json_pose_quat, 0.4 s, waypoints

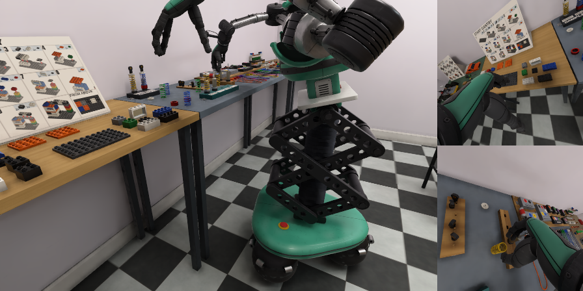R 504 -266 891, 0 1 -100, 62 -78 -1, 37, tips 15 21 125, 23 73 125, 6 73 125, -10 40 66, -21 39 59. L 362 431 1021, -1 -1 -100, -98 -19 1, 96, tips 15 12 123, 21 -106 124, 4 -106 125, -13 -107 122, -28 -104 102. Base. Camera 90 1010 1042, 28 -87 -41, -95 -30 -3
{"right": {"position": [0.504, -0.266, 0.891], "rotation": [0.003, -0.944, -0.330, 0.001], "gripper": 0.037, "thumb": [0.015, 0.021, 0.125], "index": [0.023, 0.073, 0.125], "middle": [0.006, 0.073, 0.125], "ring": [-0.010, 0.040, 0.066], "little": [-0.021, 0.039, 0.059]}, "left": {"position": [0.362, 0.431, 1.021], "rotation": [0.008, 0.773, -0.635, -0.002], "gripper": 0.096, "thumb": [0.015, 0.012, 0.123], "index": [0.021, -0.106, 0.124], "middle": [0.004, -0.106, 0.125], "ring": [-0.013, -0.107, 0.122], "little": [-0.028, -0.104, 0.102]}, "base": [0.000, 0.000, 0.000]}

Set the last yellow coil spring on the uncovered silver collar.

{"right": {"position": [0.503, -0.266, 0.867], "rotation": [0.002, -0.944, -0.329, -0.001], "middle": [0.006, 0.072, 0.125], "ring": [-0.010, 0.041, 0.066]}, "left": {"position": [0.361, 0.432, 1.021]}}
